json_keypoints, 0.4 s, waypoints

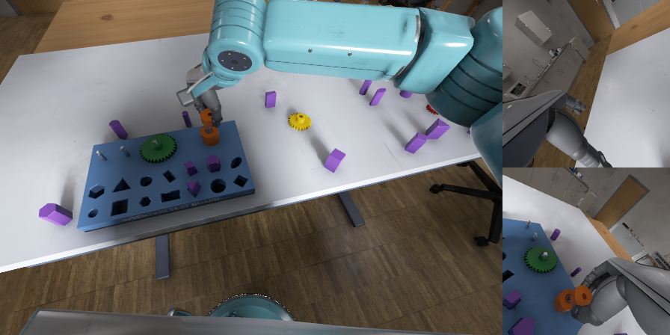R 523 110 110, 0 0 -100, 77 64 0, 34, tips 15 23 124, 21 72 126, 4 72 125. L 373 517 222, 0 0 -100, -44 -90 0, 96, tips 15 12 123, 21 -106 124, 4 -106 125. Camera 182 4 428, 55 3 -83, 5 -100 0
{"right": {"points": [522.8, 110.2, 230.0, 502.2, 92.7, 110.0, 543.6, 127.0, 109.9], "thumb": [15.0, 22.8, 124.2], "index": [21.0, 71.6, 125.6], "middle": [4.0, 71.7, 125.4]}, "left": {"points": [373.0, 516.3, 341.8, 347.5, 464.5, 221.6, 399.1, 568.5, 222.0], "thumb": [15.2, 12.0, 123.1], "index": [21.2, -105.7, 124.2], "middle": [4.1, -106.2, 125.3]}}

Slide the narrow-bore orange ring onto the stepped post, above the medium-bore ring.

{"right": {"points": [521.9, 120.6, 226.0, 507.5, 108.6, 105.9, 537.2, 133.2, 106.1], "thumb": [15.9, 32.8, 122.5], "index": [21.0, 64.5, 124.5], "middle": [4.1, 68.6, 124.4]}, "left": {"points": [373.0, 516.1, 341.5, 347.5, 464.3, 221.3, 399.1, 568.2, 221.6]}}
